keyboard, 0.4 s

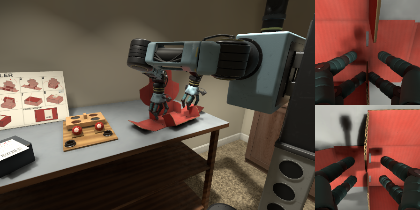R 205 310 966, -10 99 10, -75 0 -66, 40, tips 18 -28 130, 19 28 131, -19 28 131, -19 -27 131. L 12 339 866, 0 100 0, -75 0 -66, 32, tips 19 24 131, 19 -24 131, -19 -7 126, -19 7 126. Base. Camera 385, 1 30 95, 100 -2 0

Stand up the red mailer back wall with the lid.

R> f2 x6 thumb 0 -5 2 index 0 9 3 middle 0 9 3 ring 0 -11 4
